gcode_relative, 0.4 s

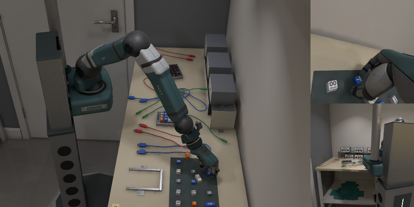R 467 -469 19, 9 4 -99, 52 -85 1, 20, tips 15 23 124, 15 71 125, 6 44 72. Base. Camera -10 -1475 1184, 19 78 -60, 97 -24 0

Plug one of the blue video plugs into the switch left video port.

G91 G1 X1.0 Y1.6 Z-0.2 A-11.3 B15.4 C23.8 S19.9
M100 (middle) 0.0 0.1 1.3
